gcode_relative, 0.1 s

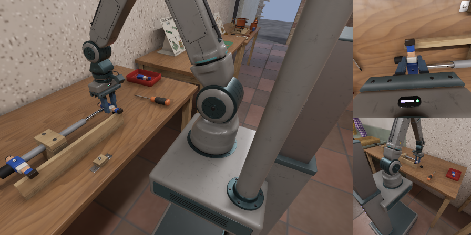R 474 31 73, -3 1 -100, 1 100 1, 29. Base. Camera -30 470 490, 35 -73 -59, -89 -45 3

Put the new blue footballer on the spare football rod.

G91 G1 X0.2 Y14.5 Z0.4 A0.1 B-0.4 C0.0 S19.9
